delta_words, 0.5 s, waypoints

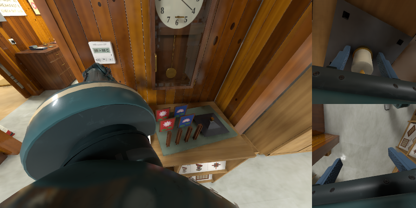R 451 281 -445, 0 100 0, -52 0 86, 110. L -215 632 596, 1 100 1, 27 1 -96, 64. Base. Head 59 41. Camera 1417, 0 66 75, 100 0 0

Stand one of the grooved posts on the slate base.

R right 0 L up 118 near 2 tipaway 0 B500500500 E499500
